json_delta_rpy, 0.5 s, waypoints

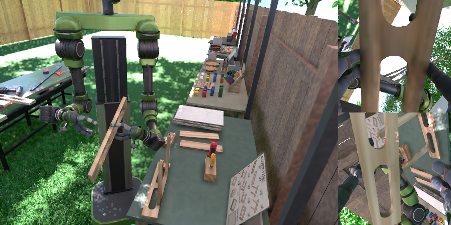R 432 -133 1248, 23 83 -51, -55 -32 -77, 104, tips 0 -61 145, 12 60 146, -12 59 146. L 454 -28 1238, -33 -94 7, 45 -9 89, 83, tips 0 49 145, 12 -50 147, -12 -50 146. Base. Camera 1470 -70 1867, -84 28 -46, 28 96 6

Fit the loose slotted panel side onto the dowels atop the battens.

{"right": {"position": {"x": -0.8, "y": -14.7, "z": 0.2}, "rotation": {"roll": 5.8, "pitch": 1.4, "yaw": -5.4}, "grip": 0.83, "thumb": {"thumb_x": 0.0, "thumb_y": -0.2, "thumb_z": -0.2}, "index": {"index_x": 0.0, "index_y": 0.6, "index_z": -0.2}, "middle": {"middle_x": 0.0, "middle_y": 0.7, "middle_z": -0.2}}, "left": {"position": {"x": -34.7, "y": -33.3, "z": -3.3}, "rotation": {"roll": -17.9, "pitch": 8.6, "yaw": -2.3}, "grip": 0.54, "thumb": {"thumb_x": 0.0, "thumb_y": -27.7, "thumb_z": -3.1}, "index": {"index_x": 0.0, "index_y": 25.1, "index_z": -2.0}, "middle": {"middle_x": 0.0, "middle_y": 24.5, "middle_z": -2.0}}}
